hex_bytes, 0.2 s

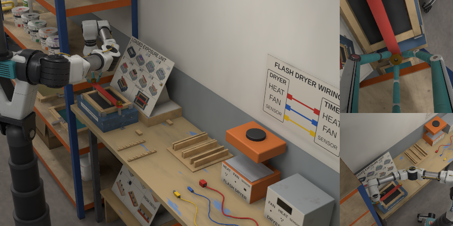R -389 1189 2378, 1 100 1, -96 1 30, 30, tips 0 -21 199, 18 11 199, -20 11 199. Base. Camera 1331, 1 50 86, 100 -1 0

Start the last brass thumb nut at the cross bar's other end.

7F77FE7FF7FA80B250D068007F0800800800800800800800800800800
